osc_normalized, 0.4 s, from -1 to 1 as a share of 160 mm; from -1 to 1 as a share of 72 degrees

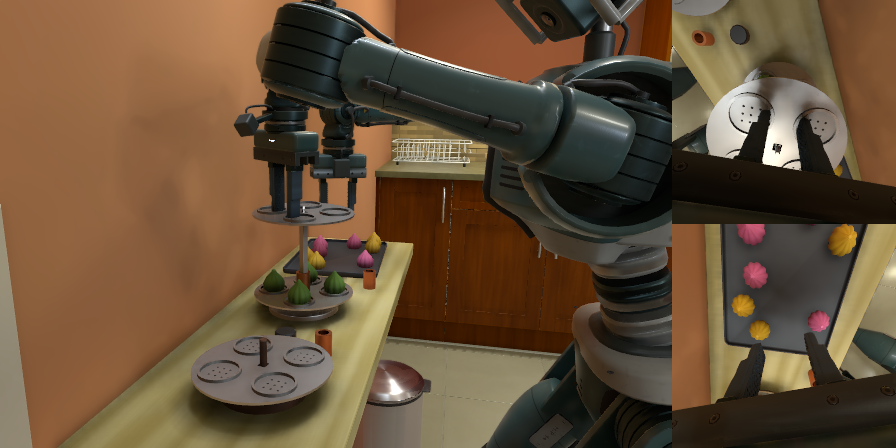R 453 -243 982, 0 0 -100, -90 -44 0, 46. L 468 33 1038, 1 -2 -100, 83 -56 2, 31. Base. Camera 188 800 1188, 24 -95 -21, -97 -25 1

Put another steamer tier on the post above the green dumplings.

[0.000, 0.000, 0.000, 0.000, 0.000, 0.000, 0.17, 0.002, 0.000, -0.320, 0.000, 0.000, 0.000, 1.00, 0.000, 0.000, 0.000]
